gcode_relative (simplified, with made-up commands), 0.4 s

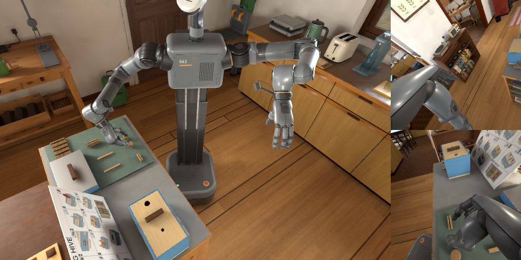R 280 -384 142, -31 61 -73, 93 6 -35, 19, tips 17 22 124, 26 71 125, 6 43 75, -13 40 67. L 557 251 443, 0 0 -100, -100 0 0, 96, tips 17 13 122, 29 -106 123, 6 -107 125, -18 -107 121. Base. Camera 1123 -123 1088, -68 9 -73, 9 99 3

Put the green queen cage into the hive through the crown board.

T1 G91 G1 X-84.6 Y-31.2 Z-21.6 A-6.0 B-11.2 C-2.5 S19.2
